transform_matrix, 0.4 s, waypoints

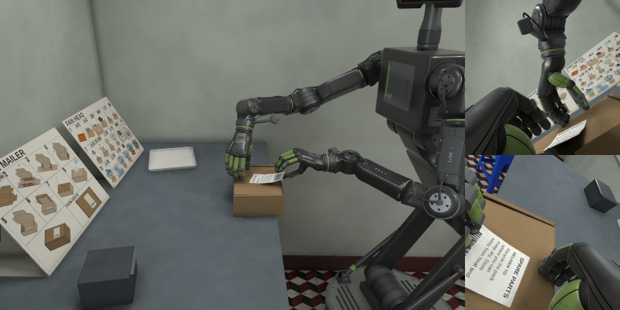R 608 -14 93, -5 -10 -99, 45 89 -11, 52, tips 15 14 124, 22 82 125, 3 80 125, -12 80 122, -27 82 109. L 489 36 110, 77 -13 -63, -62 8 -78, 24, tips 15 -26 123, 21 -65 125, 3 -65 125, -12 -66 122, -27 -67 109. Base. Camera 757 1133 605, -9 -93 -36, -99 10 -2
right matrix: -0.893 0.448 -0.051 0.608 0.451 0.887 -0.101 -0.014 0.000 -0.113 -0.994 0.093; gripper: 0.052; thumb: 0.015 0.014 0.124; index: 0.022 0.082 0.125; middle: 0.003 0.080 0.125; ring: -0.012 0.080 0.122; little: -0.027 0.082 0.109
left matrix: -0.152 -0.620 0.770 0.489 -0.988 0.085 -0.126 0.036 0.013 -0.780 -0.625 0.110; gripper: 0.024; thumb: 0.015 -0.026 0.123; index: 0.021 -0.065 0.125; middle: 0.003 -0.065 0.125; ring: -0.012 -0.066 0.122; little: -0.027 -0.067 0.109
base: 0.000 0.000 0.000

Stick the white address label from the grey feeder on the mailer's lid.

right matrix: -0.890 0.452 -0.066 0.608 0.457 0.882 -0.119 -0.018 0.004 -0.136 -0.991 0.085; gripper: 0.053; thumb: 0.015 0.015 0.125; index: 0.020 0.081 0.126; middle: 0.003 0.083 0.126; little: -0.027 0.083 0.109
left matrix: -0.281 -0.733 0.620 0.475 -0.959 0.197 -0.202 0.040 0.026 -0.651 -0.758 0.100; gripper: 0.022; thumb: 0.014 -0.027 0.123; little: -0.027 -0.068 0.109
